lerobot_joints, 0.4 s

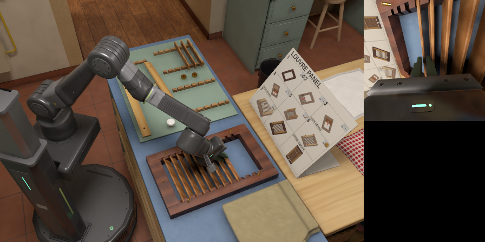R joints 94 53 63 42 40 21, 60 -706 914, 40 -50 -77, -47 61 -64, 11. Torso joints 451. Base. Camera -695 -747 2001, 62 17 -76, 27 -96 0
{"j1.pos": 93.8, "j2.pos": 53.2, "j3.pos": 62.9, "j4.pos": 41.9, "j5.pos": 40.4, "j6.pos": 20.9, "grip.pos": 10, "t1.pos": 451.4, "forward.pos": 0.0, "left.pos": 0.0, "turn_left.pos": 0.0}

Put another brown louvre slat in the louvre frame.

{"j1.pos": 93.8, "j2.pos": 44.1, "j3.pos": 70.3, "j4.pos": 38.3, "j5.pos": 42.0, "j6.pos": 24.2, "grip.pos": 18, "t1.pos": 451.3, "forward.pos": 0.1, "left.pos": 0.0, "turn_left.pos": 0.0}
